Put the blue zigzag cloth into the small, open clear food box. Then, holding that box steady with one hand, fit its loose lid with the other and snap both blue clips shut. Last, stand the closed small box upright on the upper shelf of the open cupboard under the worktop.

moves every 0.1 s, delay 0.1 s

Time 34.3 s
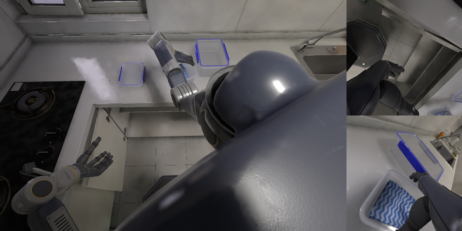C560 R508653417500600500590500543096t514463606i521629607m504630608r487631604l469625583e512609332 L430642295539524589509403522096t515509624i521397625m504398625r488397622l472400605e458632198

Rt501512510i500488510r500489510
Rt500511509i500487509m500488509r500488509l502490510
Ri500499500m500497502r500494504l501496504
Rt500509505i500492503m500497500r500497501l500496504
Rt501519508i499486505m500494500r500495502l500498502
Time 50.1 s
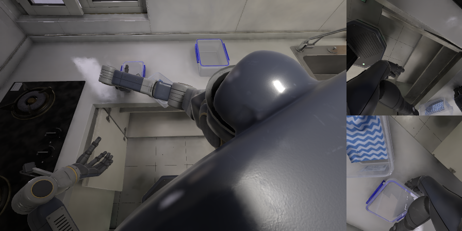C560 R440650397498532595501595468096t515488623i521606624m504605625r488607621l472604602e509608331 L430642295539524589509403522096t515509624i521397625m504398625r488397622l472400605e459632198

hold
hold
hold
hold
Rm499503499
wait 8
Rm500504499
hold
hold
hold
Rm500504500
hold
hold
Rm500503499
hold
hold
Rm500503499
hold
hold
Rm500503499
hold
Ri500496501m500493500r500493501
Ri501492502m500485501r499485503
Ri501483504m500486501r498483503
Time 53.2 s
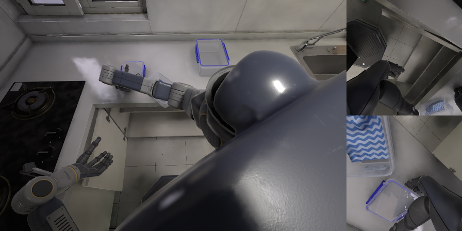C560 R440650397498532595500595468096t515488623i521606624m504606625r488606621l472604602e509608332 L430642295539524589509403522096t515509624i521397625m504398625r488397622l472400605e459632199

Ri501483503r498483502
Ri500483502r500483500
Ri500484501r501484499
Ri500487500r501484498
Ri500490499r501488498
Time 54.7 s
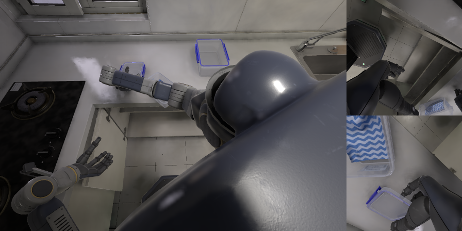C560 R441651397498531595501595469062t515498625i521562625m504588625r487563622l472600605e509608331 L430642295539524589509403522096t515509624i521397625m504398625r488397622l472400605e459632198

Rt500504500i500495500m500495500r500495500
Rt500505500i500494500m500495500r500494500l501495503
Rt500505500i500494500m500495500r500494500l501499501
Rt500505500i500494500m500495500r500494500l500498501
Rt500505500i500495499m500495500r500495500l500497501
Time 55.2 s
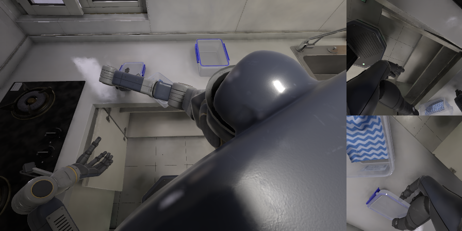C560 R441651397498531595501595469047t515505624i521554626m504580625r487555622l472598606e509608331 L430642295539524589509403522096t515509624i521397625m504398625r488397622l472400605e459632198

Rt500506500m500495500l500495502
Rt500506500m500495500l500495502
Rt500507500m500495500l500494501
Rt500507500m500495500l500495501
Rt500507500m500495500l500497500
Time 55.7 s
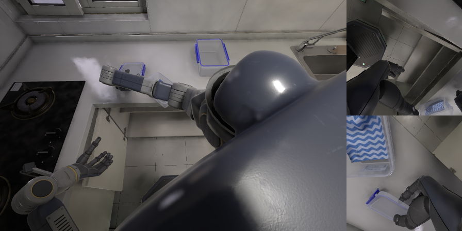C560 R441651397498531595501595469033t515513625i521550625m504572625r488551622l472587610e509608331 L430642295539524589509403522096t515509624i521397625m504398625r488397622l472400605e459632198

Rt500507500m500495500l500500499
Rt500507500m500495500l500502498
Rt500507500m500495500l500503498
Rt500507500m500495500l500505498
Rt500507500m500495500l500508498
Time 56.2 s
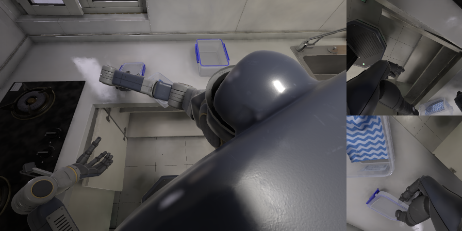C560 R441651397498531595501595469019t515524625i521550625m504565625r488551622l472583611e509608331 L430642295539524589509403522096t515509624i521397625m504398625r488397622l472400605e459632198

Rt500507500m500495500
Rt500506500m500495500
Rt500506500m500495500
Rt500501500i500501501m500495500
Rm500495500
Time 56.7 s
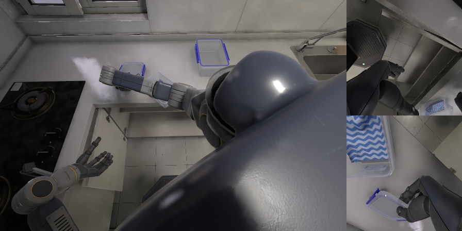C560 R441651397498531595501595469008t515531625i521551625m504557626r487552622l472590609e509608331 L430642295539524589509403522096t515509624i521397625m504398625r488397622l472400605e459632198

Rm500495500
Rt500509498i499494498m500499499r500498499
Rt502524492i498487494m500496497r501496498l501499500
Rt504536483i498480490m500494495r501495497
Rt505538481i498478489m500492496r501494497l501498501
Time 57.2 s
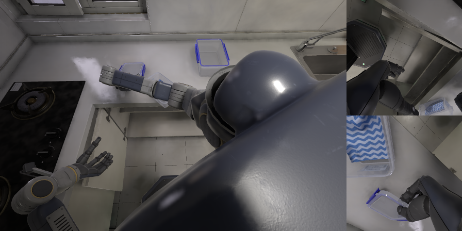C560 R441651397498531595501595469001t515534624i520551625m504551624r488551622l472589609e509608331 L430642295539524589509403522096t515509624i521397625m504398625r488397622l472400605e459632198

Rt505535482i499477489m500495497l500498501
hold
Rl500499500
Ri497476488l501500500
hold
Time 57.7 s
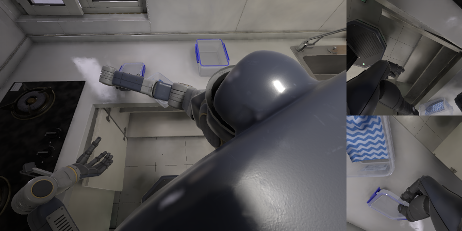C560 R441650397498530595501595470000t515536624i521551626m504549622r488550621l472586610e509609331 L430642295539524589509403522096t515509624i521397625m504398625r488397622l472400605e459632198

R500498499501500500500
R500490499505499500500
R499480499510498501500
R500475499514498501500
R501475498517498501500
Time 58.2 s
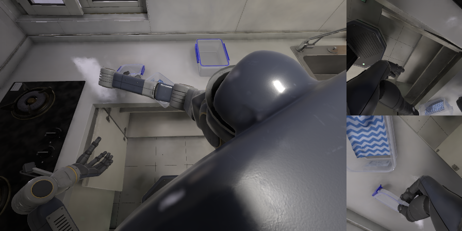C560 R440645397496520598500598480000t515536624i522549625m504550622r488549621l472588610e510609331 L430642295539524589509403522096t515509624i521397625m504398625r488397622l472400605e459632198

R503479494518497501500
R505483491517497501500
R506484490517498501500
R507485490517498502500
R506487490516498502500
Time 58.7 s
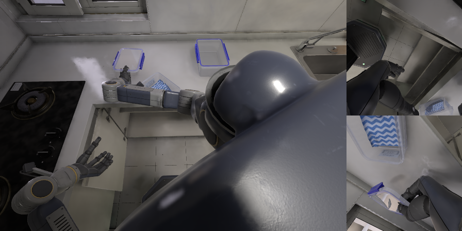C560 R442633393491487599499599513000t515537623i522549625m504549622r488549621l472588610e517613328 L430642295539524589509403522096t515509624i521397625m504398625r488397622l472400605e459632198

R505489492514498501500
R504491494512498501500i497478488m501495498r500497499
R503493495509499501500
R502495496
R501498498502500500500
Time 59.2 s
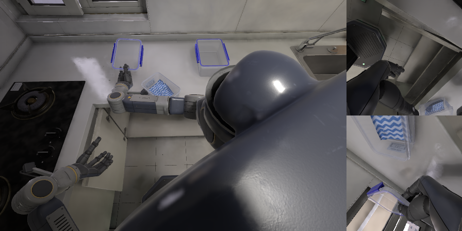C560 R444627390489466593496594533000t515537623i521549625m505549622r487548621l472588610e522616325 L430642295539524589509403522096t515509624i521397625m504398625r488397622l472400605e459632198

hold
hold
hold
Re499506492
Re497513481
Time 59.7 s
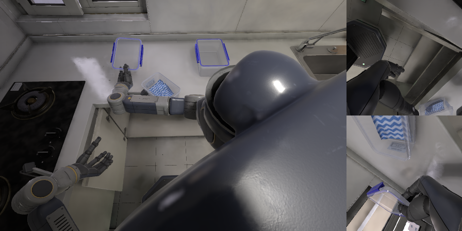C560 R444627390489465593496594534000t515537623i521549625m505549623r487548621l472588610e522617325 L430642295539524589509403522096t515509624i521397625m504398625r488397622l472400605e459632198

R500499498e496515476
Re495514476
Re494512477
Re494510478
Re493508479
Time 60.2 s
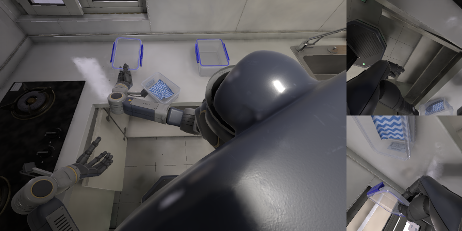C560 R444627390489466593496594534000t515537623i521550625m505549623r487548621l472588610e520624313 L430642295539524589509403522096t515509624i521397625m504398625r488397622l472400605e459632198

Re493507481
Rt504533483m500494497r501497499e493506482
Re493505483
Re493503484
Re493503485
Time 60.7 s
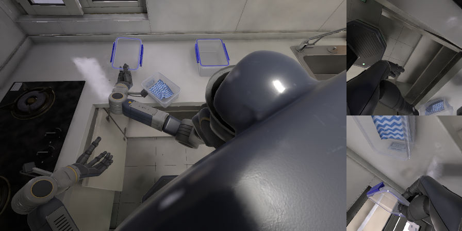C560 R444627390489466593496594534000t515537623i521549625m504549622r488548621l472588610e516628303 L430642295539524589509403522096t515509624i521397625m504398625r488397622l472400605e459632198

Re493502486
Re493502487
Re492501487
Re492501487
Re492500488
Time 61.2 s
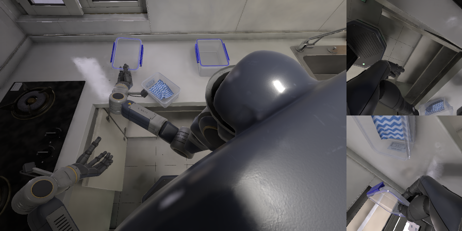C560 R444627390489465593496594534000t515537623i521549625m504549622r488548621l472588610e512629295 L430642295539524589509403522096t515509624i521397625m504398625r488397622l472400605e459632198

Re492500488
Re492500488
Re491499488
R501499500500500500500e491498488
Re490498488
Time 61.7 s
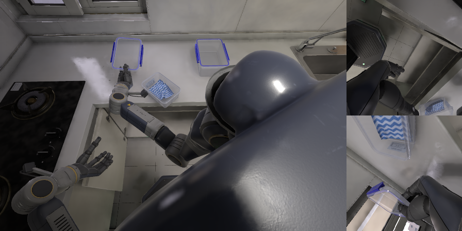C560 R444627390489465593496594534000t515537623i521549625m504549622r488548621l472588610e508629288 L430642295539524589509403522096t515509624i521397625m504398625r488397622l472400605e459632198

Re490498487
Re489497487
Re488496487
Re488496487
Re487495486
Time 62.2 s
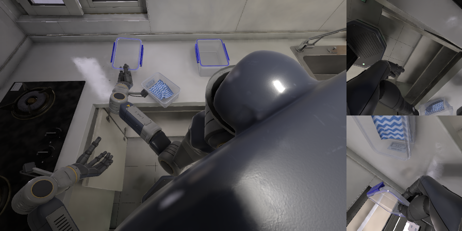C560 R444627390489466593496594534000t515537623i521549625m504549622r488548621l472588610e502627281 L430642295539524589509403522096t515509624i521397625m504398625r488397622l472400605e459632198

R508499494501498500500
R520497486502495500500
R532495480503492500500
R537494477503490500500
R538493476504490500500
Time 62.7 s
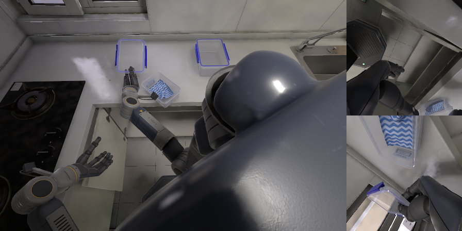C560 R453626383480463591493593536000t515537623i521549625m504549622r488548621l472588610e514630276 L430642295539524589509403522096t515509624i521397625m504398625r488397622l472400605e459632199

R538493475504490500500
R538495476503489500500
R539496477503489500500e581474517
R541499478502488500500t503532484m501494496 L504500506500501501500
R542502480500486499500 L510500520500502501500
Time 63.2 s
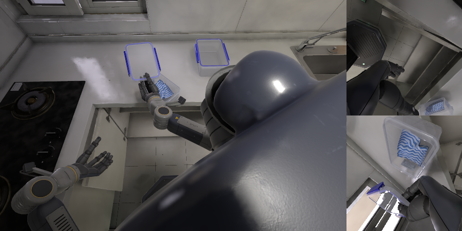C560 R473623370461458582485591539000t515537623i521549625m504549622r488548621l472588610e558625282 L430642295539524589510403522096t515509624i521397625m504398625r488397622l472400605e458632199

R542505484498485499500 L516499532500503500500
R541508487496485498500 L519499538500504500500
R537510490495486498500 L518500537500503500500
R530508492496488498500 L516499531500503500500
R525506493497490498500 L514499526500503500500
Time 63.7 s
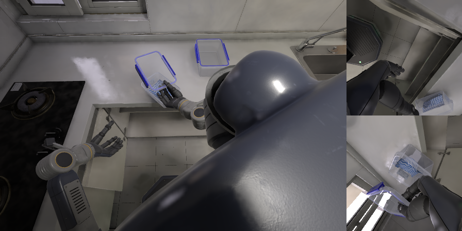C560 R493627362439465571479594528000t515537623i521549625m505549622r488548621l472588610e588601276 L439642313545524586511403521096t515509624i521397625m504398625r488397622l472400605e454632210

R526508493496490497500e474513439 L514499527500502500500
R531511492495488497500 L517500533500503500500
R530512493494488497500 L519499539500504500500
R521512500492491496500 L521499542500504500500
R511513505491495495500 L521499542500503500500
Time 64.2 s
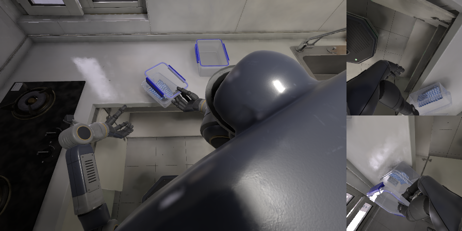C560 R508633359424475560480597514000t515537623i521549625m505549622r488548621l472588610e582602254 L449642333550524583512403520096t515509624i521397625m504398625r488397622l472400605e451629225

R503512506493498496500e513493522 L520499541500504500500
R500508505495500497500e506498515 L520499539500504500500
Re503499508 L519499537500503500500
R500500499 L520500534500502500500
R500499498500500500500 L520501528
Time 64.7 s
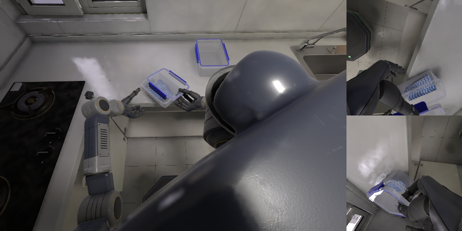C560 R509638361421486560485599503000t515537623i521549625m506549622r488548621l472588610e588597263 L460642355556524579514403520096t515509624i521397625m504398625r488397622l472400605e451621243

L520502521500501500500
L516503516
L513502512
L509500508
L506499505
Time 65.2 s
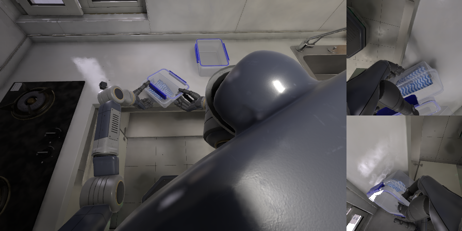C560 R509638361421487560485599503000t515537623i521549625m506549622r488548621l472588610e588597263 L470644366557524579514403520096t515509624i521397625m504398625r488397622l472400605e453614253

R500499499 L506499504
L506499504
L505499504
L504499503
hold
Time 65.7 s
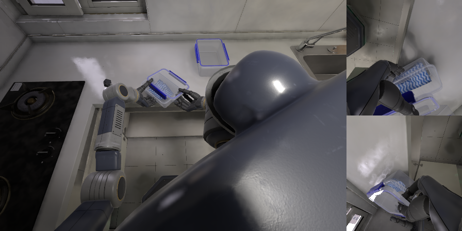C560 R509638361421487560485599503000t515537623i521549625m506549622r488548621l472588610e588597263 L473644369557524579514403520096t515509624i521397625m504398625r488397622l472400605e454611256

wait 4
R500499498
hold
hold
R499503498
R498507498
R497508499
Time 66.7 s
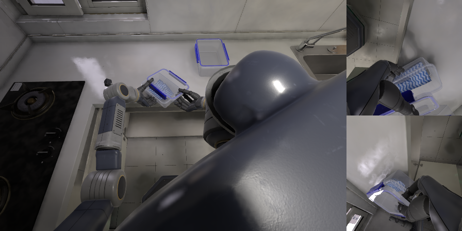C560 R509639361421487560485599503000t515537623i521549625m506549622r488548621l472588610e588597263 L473644369557524579514403520096t515509624i521397625m504398625r488397622l472400605e454611257

R497508498
R497508497
R497506496
R496503495
R495501493501500499500
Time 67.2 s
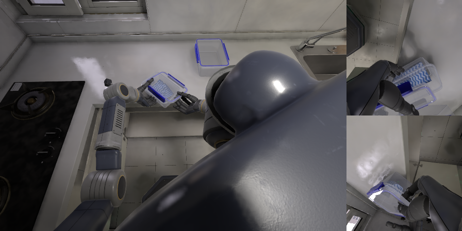C560 R507643360421486560485599503000t515537623i521549625m506549622r488548621l472588610e586600262 L473644369557524579514403520096t515509624i521397625m504398625r488397622l472400605e454611257

R496501494502500497500
R498502497503500496500t504532484r500498499
R499503498504500496500
R500503499504500495500
R501504500503500496500
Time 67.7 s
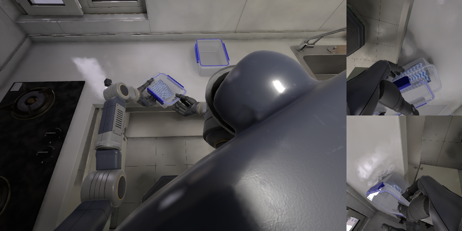C560 R506645358420488559492599508000t515537623i521549625m506549622r487548621l472588610e587599263 L473644369557524579514403520096t515509624i521397625m504398625r488397622l472400605e454611257

R501505500502500497500
Re496504498
R500500499
hold
hold
